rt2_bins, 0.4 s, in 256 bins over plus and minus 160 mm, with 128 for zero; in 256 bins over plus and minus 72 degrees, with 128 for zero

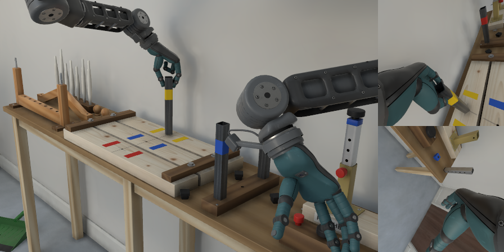R -235 -245 197, -76 -11 -64, 45 -79 -41, 96, tips 15 -12 123, 21 106 124, 4 106 125, -13 107 122. L 545 232 220, -1 1 -100, -34 94 1, 12, tips 17 -33 123, 23 -67 125, 5 -54 121, -10 -42 56. Base. Camera -816 -217 565, 91 25 -33, 27 -96 1

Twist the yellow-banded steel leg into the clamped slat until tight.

0 128 128 128 128 128 128 0 128 128 128 128 128 128 128 128 128 128 128 128 128 123 129 127 128 48 255 128 130 131 128 127 128 128 127 129 128 127 128 128 128 128
